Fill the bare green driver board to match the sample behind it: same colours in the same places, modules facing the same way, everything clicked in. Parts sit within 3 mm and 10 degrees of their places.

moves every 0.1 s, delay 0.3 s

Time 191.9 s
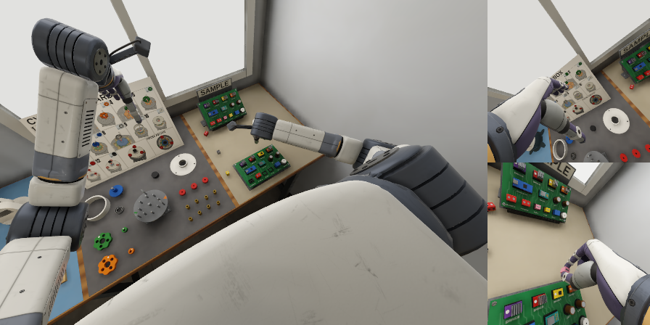C558 R515650369500600501501499600000t515536624i516558625m507544563r490542557l478541551e593600315 L423586350500600500553500415096t515512623i521394624m504394625r487393622l472396602e409589270

R510518459499477501500
R507518475499486501500
R503515488499493500500
hold
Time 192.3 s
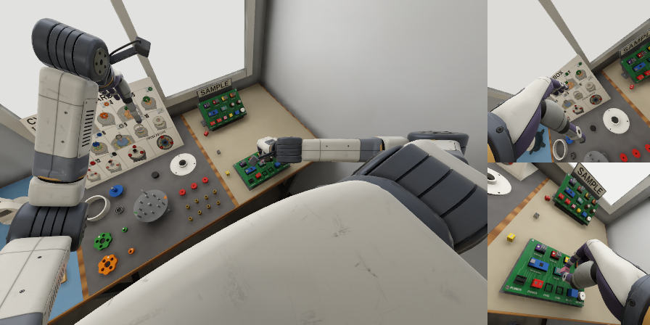C558 R520652348501600501463499593000t515536624i516558625m507545563r490542556l478542551e610583310 L423586350500600500553500415096t515512623i521394624m504394625r487393622l472396602e409589270

R500504499
hold
hold
hold
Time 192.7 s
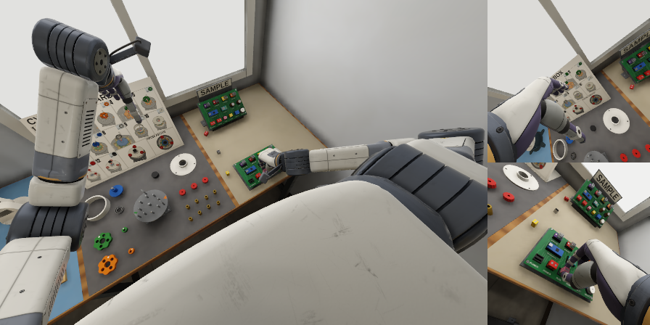C558 R522658338500600500447500585000t515536624i516558625m507545563r490542556l478542551e613580308 L423586350500600500553500415096t515512623i521394624m504394625r487393622l472396602e409589270

R501501501500501500500
R501502501500502500500
R501504501
R501504500e499500502
R500504500
